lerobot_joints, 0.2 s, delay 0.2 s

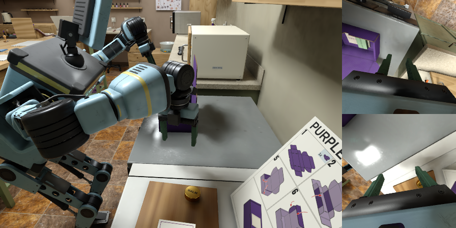R joints 151 48 -102 92 -73 94 -25, 556 -286 106, 4 2 -100, 93 -36 3, 85. L joints 155 57 -82 124 102 -100 69, 443 246 186, 38 0 -93, -1 100 -1, 40. Torso joints 280. Base. Camera 531 -835 491, 0 88 -48, 100 0 0
{"right_j1.pos": 151.3, "right_j2.pos": 47.8, "right_j3.pos": -102.4, "right_j4.pos": 92.3, "right_j5.pos": -73.3, "right_j6.pos": 94.3, "right_j7.pos": -25.1, "right_grip.pos": 77, "left_j1.pos": 155.1, "left_j2.pos": 57.5, "left_j3.pos": -81.6, "left_j4.pos": 124.4, "left_j5.pos": 102.4, "left_j6.pos": -99.8, "left_j7.pos": 68.8, "left_grip.pos": 36, "t1.pos": 280.1, "forward.pos": 0.0, "left.pos": 0.0, "turn_left.pos": 0.0}

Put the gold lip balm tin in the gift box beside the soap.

{"right_j1.pos": 150.6, "right_j2.pos": 51.7, "right_j3.pos": -105.5, "right_j4.pos": 80.3, "right_j5.pos": -75.4, "right_j6.pos": 96.4, "right_j7.pos": -36.0, "right_grip.pos": 77, "left_j1.pos": 155.1, "left_j2.pos": 57.5, "left_j3.pos": -81.6, "left_j4.pos": 124.3, "left_j5.pos": 102.4, "left_j6.pos": -99.8, "left_j7.pos": 68.8, "left_grip.pos": 36, "t1.pos": 279.8, "forward.pos": 0.0, "left.pos": 0.1, "turn_left.pos": 0.0}
